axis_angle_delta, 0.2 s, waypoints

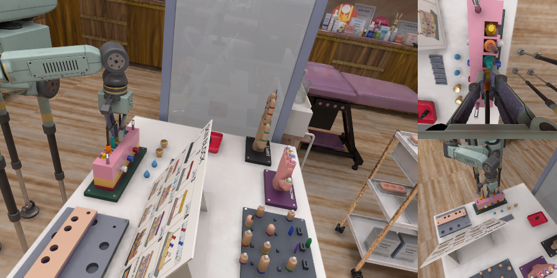R 609 -140 129, 0 0 -100, -99 -14 0, 9. Camera 986 -801 622, -12 84 -53, 96 23 14

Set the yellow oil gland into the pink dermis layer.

position: 0.0 0.0 -0.3; rotation: 0.66 -0.54 -0.52 0.1; gripper: 0.7
